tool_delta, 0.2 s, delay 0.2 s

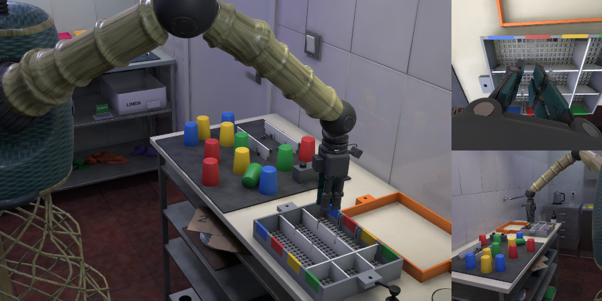R 272 724 1203, 0 100 0, 17 0 -99, 19. Base. Camera 841, 0 44 90, 100 -1 0

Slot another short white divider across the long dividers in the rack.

R506398500500500526500 B500500500
